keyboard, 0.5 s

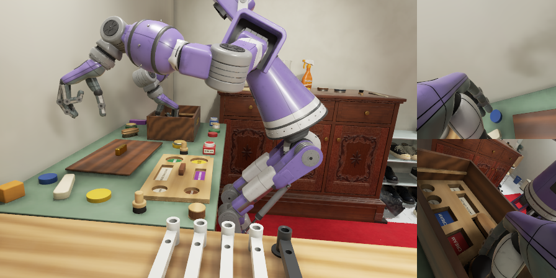R -162 261 1134, -5 100 1, 91 5 42, 35, tips 6 1 124, 21 50 123, 5 52 122, -10 40 66. L -329 138 719, -1 100 0, 96 0 27, 53, tips 15 5 124, 21 -62 126, 4 -63 125, -10 -41 66. Base. Camera 1072, 1 27 96, 100 -4 0

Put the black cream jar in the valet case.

R> d2 f1 s5 e16 x14 thumb 11 -5 0 index 0 7 2 middle 0 3 3
